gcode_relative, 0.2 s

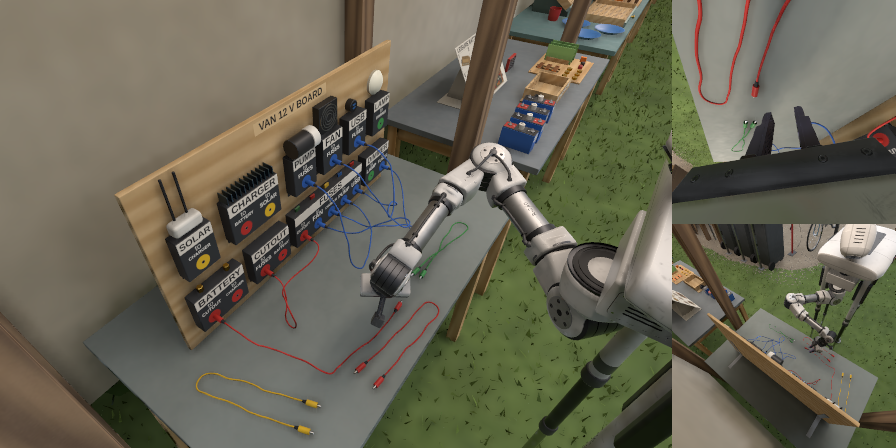R 635 65 102, 28 -39 -88, 82 58 0, 29. Base. Camera 328 646 946, 45 -58 -68, -80 -60 -1

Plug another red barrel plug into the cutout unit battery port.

G91 G1 X-17.7 Y-19.2 Z-8.4 A-0.6 B-0.5 C-11.9 S29.2
